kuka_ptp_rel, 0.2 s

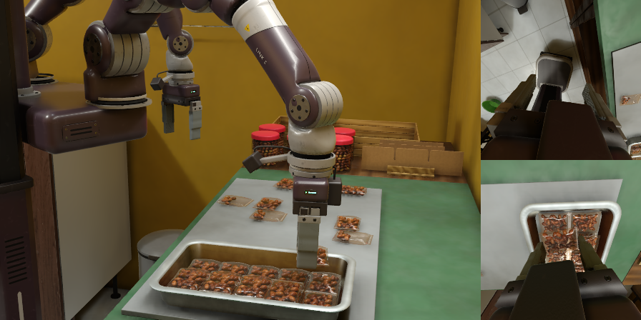R joints 89 43 34 59 -1 45 -38, 66 -674 878, -1 1 -100, -76 -64 1, 65. L joints -37 40 -3 120 0 22 37, 349 -32 919, 0 0 -100, 0 -100 0, 94. Torso joints 732. Base. Camera -606 -1205 1248, 68 68 -26, 71 -70 1

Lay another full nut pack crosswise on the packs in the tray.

R: PTP_REL {A1 2.39, A2 7.65, A3 -5.14, A4 -7.53, A5 -0.10, A6 4.81, A7 2.87}
R: GRIP(56.0)
L: PTP_REL {A1 0.06, A2 -0.04, A3 0.02, A4 0.07, A5 0.05, A6 -0.06, A7 -0.11}
